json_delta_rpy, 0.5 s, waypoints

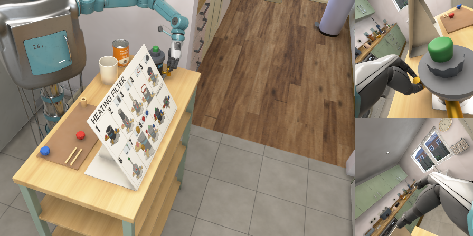R 414 -379 526, 66 75 -6, 75 -65 14, 96, tips 15 -12 123, 21 106 124, 4 106 125. L 441 476 81, -9 -20 -98, -92 38 1, 10, tips 16 -29 125, 16 -63 125, 6 -44 72. Base. Camera 1568 -367 1126, -55 45 -70, 57 82 8

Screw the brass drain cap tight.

{"right": {"position": {"x": 1.0, "y": 0.4, "z": 0.0}}, "left": {"position": {"x": 1.1, "y": -3.0, "z": -0.5}, "rotation": {"roll": -0.5, "pitch": -0.3, "yaw": -57.2}, "grip": 0.00, "thumb": {"thumb_x": 0.3, "thumb_y": -10.3, "thumb_z": -3.3}, "index": {"index_x": 1.8, "index_y": 10.2, "index_z": -3.0}, "middle": {"middle_x": 0.0, "middle_y": 0.0, "middle_z": -4.0}}}
